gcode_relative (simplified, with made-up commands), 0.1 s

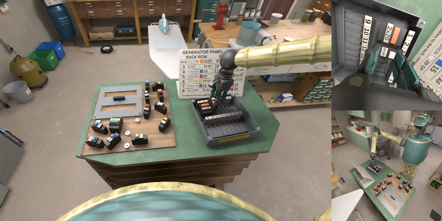R 717 -289 999, -1 0 -100, 98 18 -1, 41. Base. Head -1 48. Camera 130 -2 1567, 67 -1 -74, -2 -100 0

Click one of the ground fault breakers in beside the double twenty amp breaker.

G91 G1 X0.0 Y0.1 Z-8.2 A0.0 B0.0 C0.0 S30.7
